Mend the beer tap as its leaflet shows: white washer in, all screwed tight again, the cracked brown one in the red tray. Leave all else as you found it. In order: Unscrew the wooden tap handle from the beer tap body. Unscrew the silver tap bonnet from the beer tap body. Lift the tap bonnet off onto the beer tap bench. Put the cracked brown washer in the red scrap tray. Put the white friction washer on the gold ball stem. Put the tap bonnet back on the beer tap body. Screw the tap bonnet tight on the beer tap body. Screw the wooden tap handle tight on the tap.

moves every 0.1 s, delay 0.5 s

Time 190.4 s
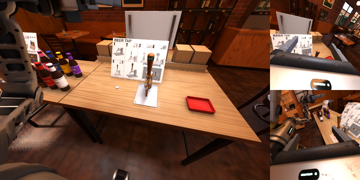C542 R571515282406514532533504594110e623566222 L482497342570507571571495430110e408556303

hold
R500497500 L500497500
R500491500e500491500 L500491500e500491500
R500482500e500482500 L500482500e500482500
R500476500e501476500 L500476500e500476501
R500475500e502476501 L500475500e501475502
R500477500e501478501 L500477500e501477501
R500479500e500479500 L500479500e500479500
R500484500e498483499 L500484500e499484498
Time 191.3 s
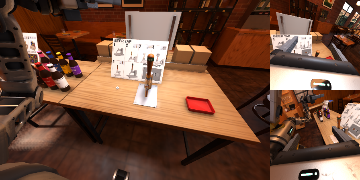C542 R571514282406514532533505594110e623565222 L482495342570507571571495430110e408555303

R500492500e497490498 L500491500e499491496
R500498500 L500498500
hold
hold
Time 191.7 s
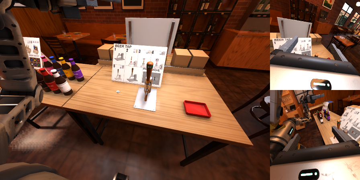C542 R569512284406514531532504595110e622564225 L479493342569507572572495431110e406554304

hold
hold
B505500508
B516500525
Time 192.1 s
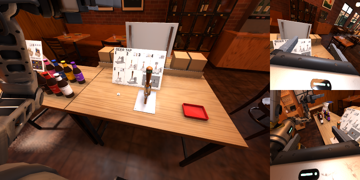C542 R573520280407514532533504594110e624571220 L485502340571507570571495429110e410561302

B527501543
R499501504 L499501504 B534502554
B535502555
B530501548
L500500499 B520500532
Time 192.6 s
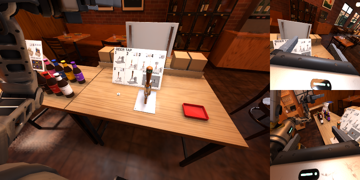C542 R573520281406514532533504594110e624570221 L484501340570507571571496430110e410561302

hold
R501499497 L501499497
hold
hold
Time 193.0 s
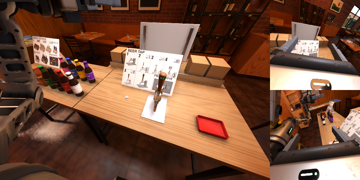C542 R568516287406514530531505595110e621566227 L477498344569507572573495431110e404557303

hold
hold
hold
L509507499499504506460
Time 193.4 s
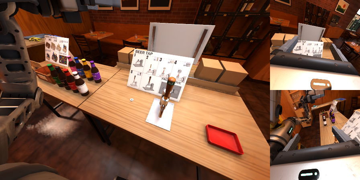C543 R569518281406514532533504594110e620568221 L480499341571507570571495429110e406559302

L517514497499508511460
L522518496498510514460
L523519496498510515475
L523519496498510516500
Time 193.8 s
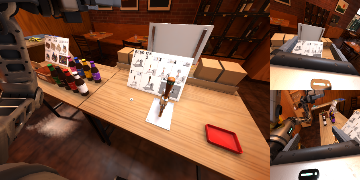C543 R572518286406514531532504595110e624569227 L482500345569507572572496431110e408559305

L523519496498510516500
L522519496498511516500
L522519496498511516500
L522519496498511515500
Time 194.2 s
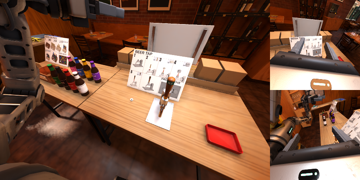C543 R572518286406514531532504595110e624569227 L489506343575520563564505423054e409557307

L522519496498510515500
L521519496498510516500
L521518496498510516500
L521518496498510515500
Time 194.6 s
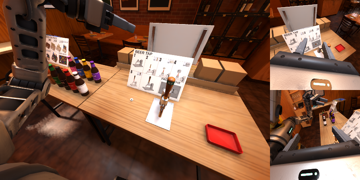C543 R572518286406514531532504595110e624569227 L499514342577540550548516414052e414552312

L520518496498511515500
L520518496498511516500
L520518496498510516500
L520518496498510515500
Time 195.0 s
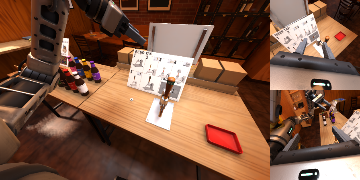C543 R572518286406514531532504595110e624569227 L508522340572559537530522407052e422547316

L519518496498510515500e521484504
Re500500499 L519518496498511516500e521478503
L519517496498510516500e520476501
L519517497498510515500e524478501
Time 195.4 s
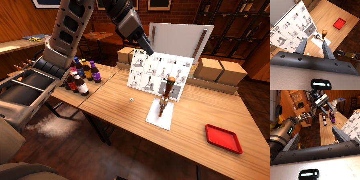C543 R572518286406514531532504595110e624569227 L517530339561575525509524403052e433542320

L519516497499510515500e527478499
L519517496499511515500e528476497
L519518497498510515500e530478494
L519516498498510515500e535479492
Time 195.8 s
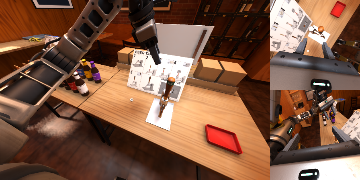C543 R572519286406514531532504595110e624569227 L525538337545588513489520403052e443535322

L518515497498510515500e538484490
L516514497498510514500e536487488
L513512499499508512500e533490488
L508507500500504507500e520494492
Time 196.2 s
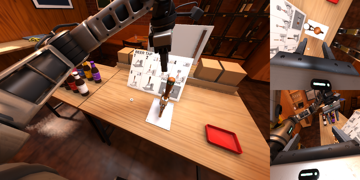C542 R568515284406514531532504595110e620566224 L530542333525597506470513406052e451522320

Le506497497
L500500500
hold
hold
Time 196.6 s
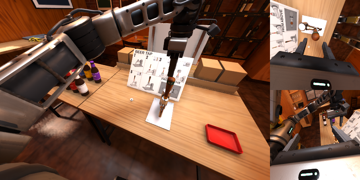C542 R569518282406514532533504594110e620568221 L539551330504600500453502411052e468517315

L500509499
L499519498
L499526498500501500500
L500528499
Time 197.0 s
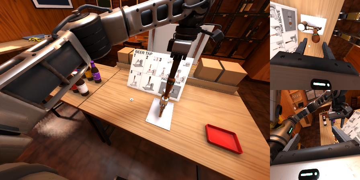C543 R572518286406514531532504595110e624569227 L542553335500600500453500412052e475516316

L500525500
L500520500
L500511499
hold
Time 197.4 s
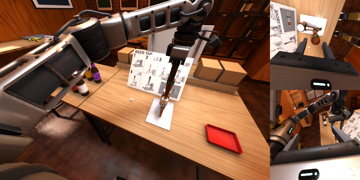C543 R572518286406514531532504595110e624569227 L542558334500600500453500412052e474518317

hold
L500500500500500500460
L500500500500500500460
L500500500500500500460
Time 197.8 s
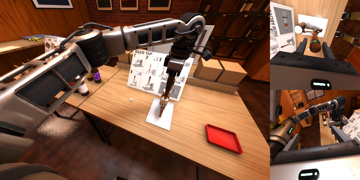C543 R572518286406514531532504595110e624569227 L542568334500600500452500412052e472523318

L500500500500500500490
L500500500500496500490
L500500500500478500490
L500500500500458500500
L500500500500448500500
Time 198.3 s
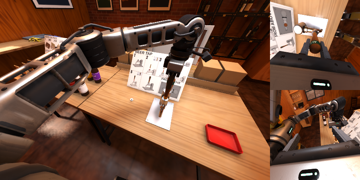C543 R572518286406514531532504595110e624569227 L542568334500600500452500412031e472524318

L500500500500446500500
L500500500500446500500
L500500501500446500500
L500500500500446500500
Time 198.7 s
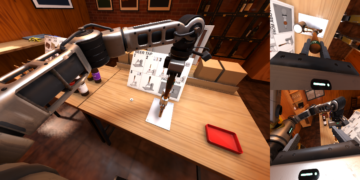C543 R572518286406514531532504595110e624569227 L542568334500600500464500407030e472524318

L500500500501446500500
L499500500501446501500
L499500501500446501500
L499500501500446501500
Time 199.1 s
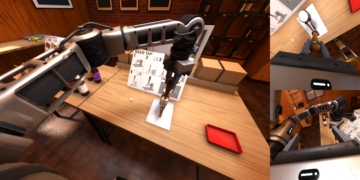C543 R572518286406514531532504595110e624569227 L542568334500600500540500408030e472523318

L499500500500446501500
L499500500500446501500
L499500500500446501500
L499500500500446501500
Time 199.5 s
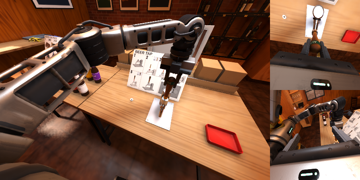C543 R572518286406514531532504595110e624569227 L542568334501600500593500464030e472522318

L500500499500446501500
L500500499499446500500
L500500499499450500500
L500500499499468500500
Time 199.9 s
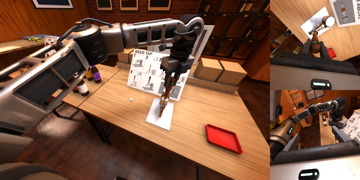C543 R572518286406514531532504595110e624569227 L542568334501600500591499541030e472521318

hold
hold
L500500499499500500500
L500500499499500500515
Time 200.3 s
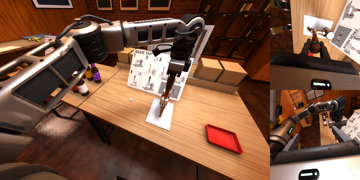C543 R572518286406514531532504595110e624569227 L542568334500600501534499594030e472519318

hold
hold
hold
L500500501500503500500
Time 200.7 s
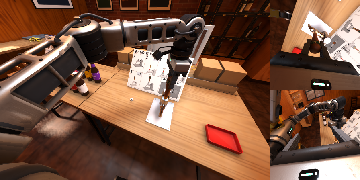C543 R572518286406514531532504595110e624569227 L542568334500600500506500600030e472519317

L500500501500523500500
L500500500500544500500
L500500500500555500500
L500500500500557500500
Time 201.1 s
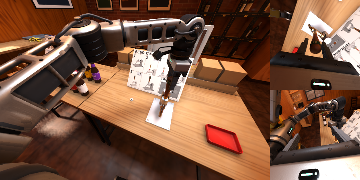C543 R572518286406514531532504595110e624569227 L542568334500600500506500600045e472519318

L500500500500557500500
L500500500500556500500
L500500500500556500500
L500500500500557500500
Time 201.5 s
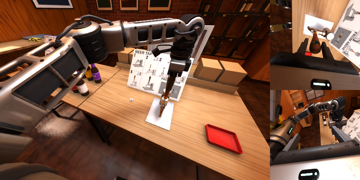C543 R572518286406514531532504595110e624569227 L542568334500600500547500588045e472519318

L500500500500557500500
L500500500500557500500
L500500500500557500500
L500500500500557500500
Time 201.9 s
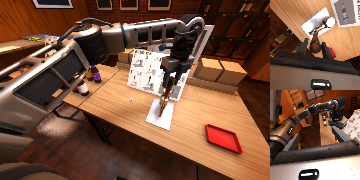C543 R572518286406514531532504595110e624569227 L542568334500600500597500524045e472521318

L500500500500556500500
L500500500500556500500
L500500500500557500500
L500500500500557500500
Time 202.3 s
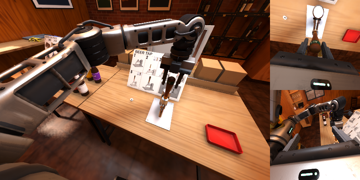C543 R572518286406514531532504595110e624569227 L542568334500600500583500444045e472522318

L500500500500557500500
L500500500500557500500
L500500500500556500500
L500500500500556500500
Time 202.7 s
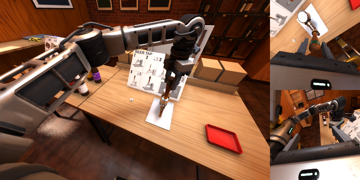C543 R572518286406514531532504595110e624569227 L542568334500600500514500401045e472523318

L500500500500557500500
L500500500500557500500
L500500500500557501500
L500500500500557501500
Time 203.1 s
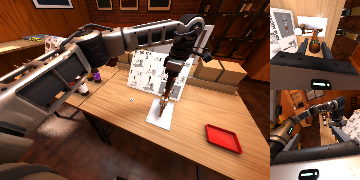C543 R572518286406514531532504595110e624569227 L542568334500600500436500423045e472524318

L500500500500557500500
L500500500499556500500
L500500500500556500500
L500500500500553500500
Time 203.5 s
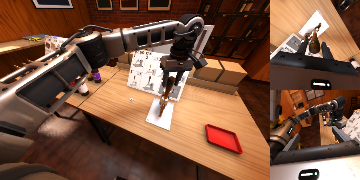C543 R572518286406514531532504595110e624569227 L542568334501600500400501496045e472524319

L500500500500534500500
hold
hold
hold
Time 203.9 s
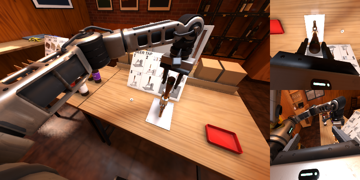C543 R572518286406514531532504595110e624569227 L542568334500600500430500571045e472525319

L500500500500500500460
L500500500500500500460
L500500500500500500460
L500500500500500500490
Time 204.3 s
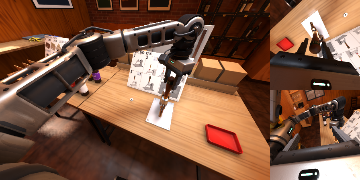C543 R572518286406514531532504595110e624569227 L542568334500600500463500593045e472525319

L500500500500488500490
L500500500500465500490
L500500500500449500500
L500500500500444500500
L500500500500444501500
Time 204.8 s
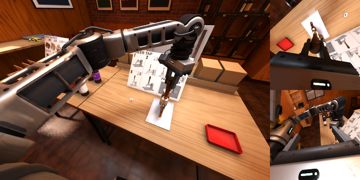C543 R572518286406514531532504595110e624569227 L542568334500600500463500593030e472525319

L500500500500443501500
L500500500500443501500
L500500500500443500500
L499500500500443500500
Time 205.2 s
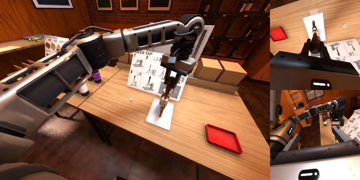C543 R572518286406514531532504595110e624569227 L542568334500600500428501569030e472525319

L499500500500443500500
L500500500500444501500
L500500499500444501500
L500500499500443501500
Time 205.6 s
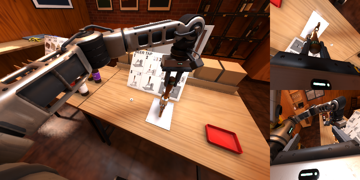C543 R572518286406514531532504595110e624569227 L542568334500600500400500493030e473524318

L500500500499443500500
L500500500499443500500
L500500499499443500500
L500500499500443500500
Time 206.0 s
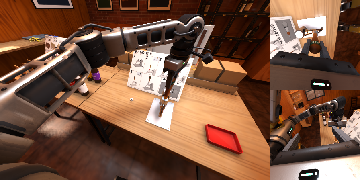C543 R572518286406514531532504595110e624569227 L542568334501600500438500421030e472524318

L500500499500444500500
L500500500499444499500
L500500500499443499500
L500500500500443499500
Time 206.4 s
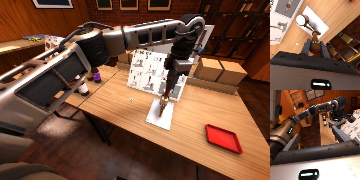C543 R572518286406514531532504595110e624569227 L542568334500600500517500401030e473523318

L500500500500443500500
L500500500500443500500
L500500500500443500500
L500500500500443500500
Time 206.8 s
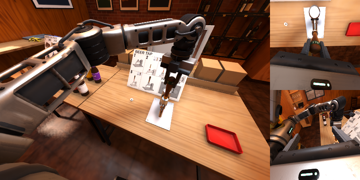C543 R572518286406514531532504595110e624569227 L542568334500600501584500446030e472521318

L500500500500443500500
L500500500500444500500
L500500500500444500500
L500500500500456500500
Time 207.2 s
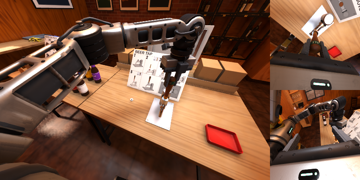C543 R572518286406514531532504595110e624569227 L542568334500600500596500527030e472520318

L500500500500477500500
hold
hold
hold
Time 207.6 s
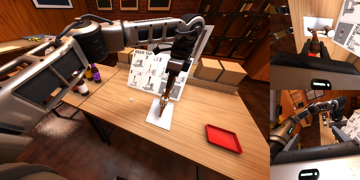C543 R572518286406514531532504595110e624569227 L542568334500600500545500589030e472519317

L500500500500500500516
hold
hold
hold
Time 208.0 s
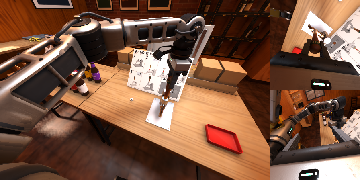C543 R572518286406514531532504595110e624569227 L542568334500600500506500600030e472518317

L500500500500513500500
L500500500500535500500
L500500500500551500500
L500500500500556500500
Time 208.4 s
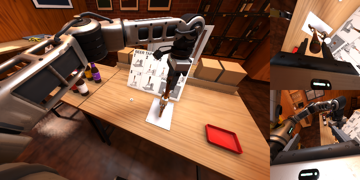C543 R572518286406514531532504595110e624569227 L542568334500600500506500600046e472518317

L500500500500556500500
L500500500500557500500
L500500500500557500500
L500500500500557500500
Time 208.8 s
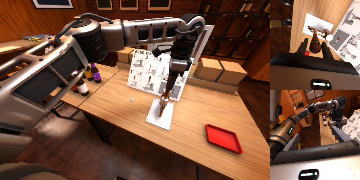C543 R572518286406514531532504595110e624569227 L542568334500600500538500592046e472518317

L500500500500557500500
L500500500500556500500
L500500500500556500500
L500500500500557500500
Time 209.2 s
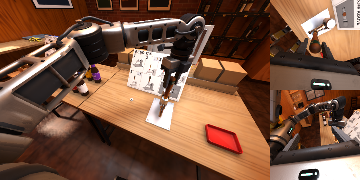C543 R572518286406514531532504595110e624569227 L542568334500600500594500534046e472520318

L500500500500557500500
L500500500500557500500
L500500500500557500500
L500500500500556500500
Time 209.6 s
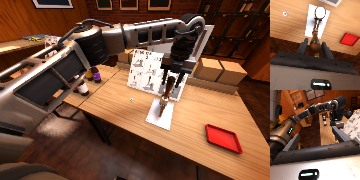C543 R572518286406514531532504595110e624569227 L542568334500600500588500453046e472521318

L500500500499556500500
L500500500499557500500
L501500500500557500500
L500500500500557500500
